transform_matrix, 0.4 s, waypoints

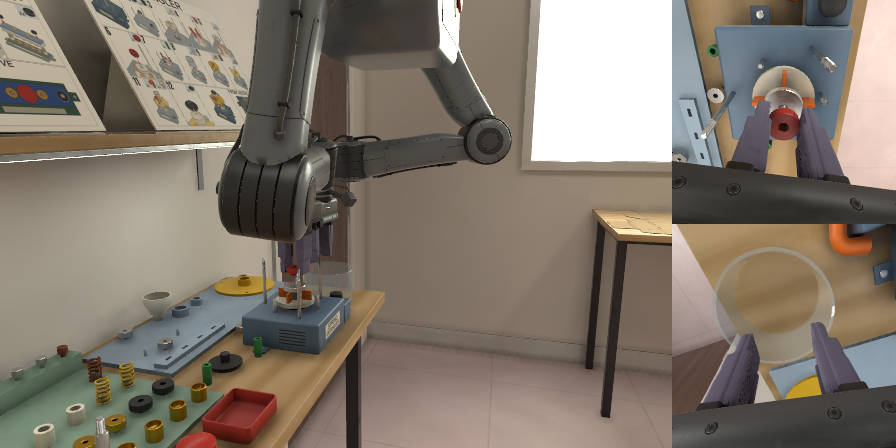R 213 -217 103, 0 0 -100, 17 98 0, 49. L 182 -6 133, 0 0 -100, -98 18 0, 27. Base. Camera -174 819 383, 31 -93 -19, -95 -31 -1
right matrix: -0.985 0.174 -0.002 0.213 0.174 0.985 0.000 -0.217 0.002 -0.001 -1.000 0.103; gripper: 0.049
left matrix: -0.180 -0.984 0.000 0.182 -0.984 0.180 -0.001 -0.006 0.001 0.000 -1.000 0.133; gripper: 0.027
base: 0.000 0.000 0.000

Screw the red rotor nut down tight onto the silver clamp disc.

right matrix: -0.985 0.174 -0.003 0.213 0.174 0.985 0.000 -0.217 0.002 -0.001 -1.000 0.103
left matrix: -0.173 -0.985 0.000 0.182 -0.985 0.173 -0.001 -0.005 0.001 0.000 -1.000 0.125; gripper: 0.000
